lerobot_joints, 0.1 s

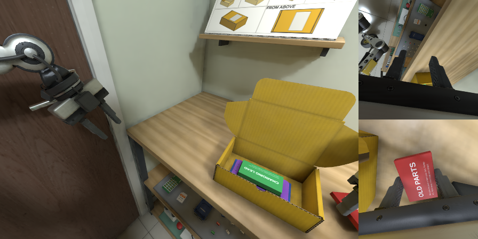R joints 85 101 -88 126 -91 87 -149, 283 -416 841, 1 0 -100, -10 -99 0, 58. L joints 125 58 -116 108 -62 67 -78, 443 192 958, 15 -38 -91, 83 -46 32, 44. Torso joints 305. Base. Head 0 34. Camera 129 0 1196, 83 0 -56, 0 -100 0
{"right_j1.pos": 85.1, "right_j2.pos": 101.1, "right_j3.pos": -87.7, "right_j4.pos": 126.1, "right_j5.pos": -91.1, "right_j6.pos": 87.2, "right_j7.pos": -149.2, "right_grip.pos": 53, "left_j1.pos": 124.5, "left_j2.pos": 57.8, "left_j3.pos": -115.8, "left_j4.pos": 107.9, "left_j5.pos": -61.8, "left_j6.pos": 66.6, "left_j7.pos": -78.1, "left_grip.pos": 40, "t1.pos": 304.6, "forward.pos": 0.0, "left.pos": 0.0, "turn_left.pos": 0.0, "pan.pos": 0.0, "tilt.pos": 34.0}

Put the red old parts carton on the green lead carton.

{"right_j1.pos": 88.0, "right_j2.pos": 101.0, "right_j3.pos": -89.2, "right_j4.pos": 126.1, "right_j5.pos": -90.8, "right_j6.pos": 88.6, "right_j7.pos": -149.2, "right_grip.pos": 49, "left_j1.pos": 124.5, "left_j2.pos": 57.8, "left_j3.pos": -115.8, "left_j4.pos": 107.9, "left_j5.pos": -61.8, "left_j6.pos": 66.6, "left_j7.pos": -78.1, "left_grip.pos": 41, "t1.pos": 304.5, "forward.pos": 0.0, "left.pos": 0.0, "turn_left.pos": 0.0, "pan.pos": 0.0, "tilt.pos": 34.0}
